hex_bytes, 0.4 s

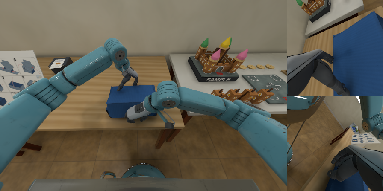R -30 434 197, -1 99 14, -100 0 -7, 25, tips 15 27 124, 21 66 125, 4 68 126. L -90 403 382, -34 92 -17, -68 -37 -63, 96, tips 15 10 124, 21 -105 124, 4 -103 125. Base. Head 0 52. Camera 1300, 0 78 62, 100 0 0

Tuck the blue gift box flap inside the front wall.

73E7FF6CB8097AB809C048008008008008008008057EC7FA7DC8147CA6DB7D287600680080080080780D802800800800800800800800800
